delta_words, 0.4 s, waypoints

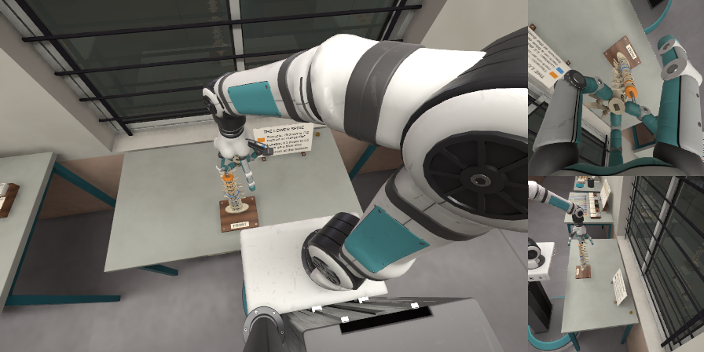R -76 561 353, 0 100 1, -99 0 -17, 26, tips 0 -22 133, 90 -29 145, 12 16 132, -13 17 133, -89 -29 145. Base. Camera 981, 0 88 48, 100 0 0

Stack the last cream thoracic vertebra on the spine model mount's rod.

R left 47 up 15 near 17 ccw 15 close 15t500506496i500500500m498497498r502494496l500500500
